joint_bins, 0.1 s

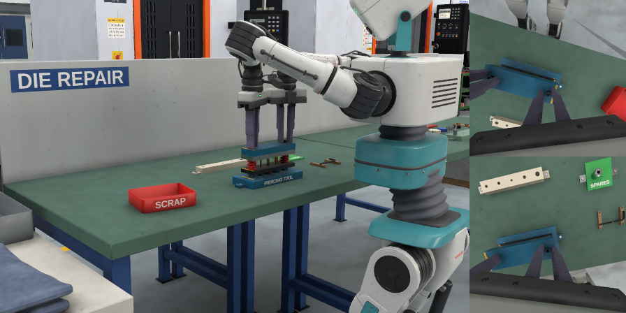R joints 98 12 -87 87 -83 95 -77, 449 -5 132, 0 0 -100, -46 -89 0, 22. L joints 120 31 -117 97 115 -77 75, 467 143 133, 0 -1 -100, -30 95 -1, 22. Torso joints 375. Base. Camera -593 1431 448, 65 -73 -21, -75 -66 1

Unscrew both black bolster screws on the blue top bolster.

129 128 127 127 129 127 172 43 123 130 135 128 123 124 87 43 128 128 128 128
